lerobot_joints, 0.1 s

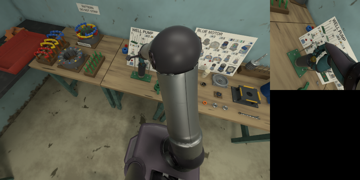R joints -47 35 -19 99 7 11 -4, 550 281 170, 6 -13 -99, 88 48 -1, 29, tips 15 25 124, 24 70 125, 6 69 126, -10 39 64, -22 40 59. Torso joints 670. Base. Head 17 61. Camera 5 174 777, 46 14 -88, 29 -96 0
{"j1.pos": -46.6, "j2.pos": 35.1, "j3.pos": -19.5, "j4.pos": 98.9, "j5.pos": 7.4, "j6.pos": 11.4, "j7.pos": -4.3, "grip.pos": 30, "thumb_x.pos": 15.0, "thumb_y.pos": 25.1, "thumb_z.pos": 124.3, "index_x.pos": 24.1, "index_y.pos": 69.7, "index_z.pos": 125.4, "middle_x.pos": 6.3, "middle_y.pos": 69.1, "middle_z.pos": 125.7, "ring_x.pos": -10.1, "ring_y.pos": 39.2, "ring_z.pos": 64.3, "little_x.pos": -21.8, "little_y.pos": 39.6, "little_z.pos": 59.0, "t1.pos": 670.0, "forward.pos": 0.0, "left.pos": 0.0, "turn_left.pos": 0.0, "pan.pos": 16.6, "tilt.pos": 61.1}

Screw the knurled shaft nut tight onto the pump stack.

{"j1.pos": -22.3, "j2.pos": 33.6, "j3.pos": 6.5, "j4.pos": 99.0, "j5.pos": 12.1, "j6.pos": 10.4, "j7.pos": -33.5, "grip.pos": 30, "thumb_x.pos": 15.1, "thumb_y.pos": 24.9, "thumb_z.pos": 124.3, "index_x.pos": 24.2, "index_y.pos": 68.7, "index_z.pos": 125.2, "middle_x.pos": 6.3, "middle_y.pos": 69.2, "middle_z.pos": 125.6, "ring_x.pos": -10.0, "ring_y.pos": 40.2, "ring_z.pos": 65.3, "little_x.pos": -21.2, "little_y.pos": 39.6, "little_z.pos": 58.9, "t1.pos": 669.6, "forward.pos": -0.1, "left.pos": 0.0, "turn_left.pos": 0.0, "pan.pos": 16.6, "tilt.pos": 61.1}
